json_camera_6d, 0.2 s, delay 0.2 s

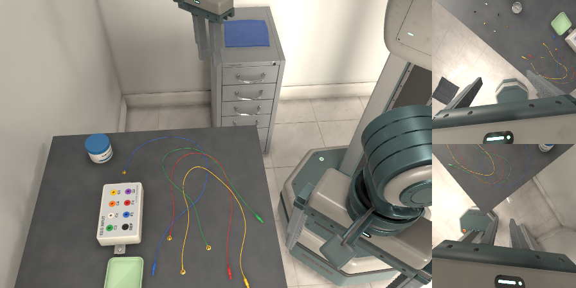R -15 -213 918, 6 68 73, -74 -46 49, 32. L 169 172 524, 0 63 78, -80 -47 38, 128. Camera 784, 0 -63 -78
{"right": {"position": [-0.015, -0.213, 0.918], "rotation": [-0.668, 0.572, -0.476, -0.741, -0.457, 0.491], "gripper": 0.032}, "left": {"position": [0.169, 0.172, 0.524], "rotation": [-0.603, 0.623, -0.499, -0.798, -0.469, 0.378], "gripper": 0.128}}

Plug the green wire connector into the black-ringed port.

{"right": {"position": [-0.005, -0.136, 0.961], "rotation": [-0.914, 0.375, -0.156, -0.318, -0.420, 0.850], "gripper": 0.032}, "left": {"position": [0.169, 0.172, 0.524], "rotation": [-0.602, 0.623, -0.499, -0.798, -0.470, 0.377], "gripper": 0.128}}
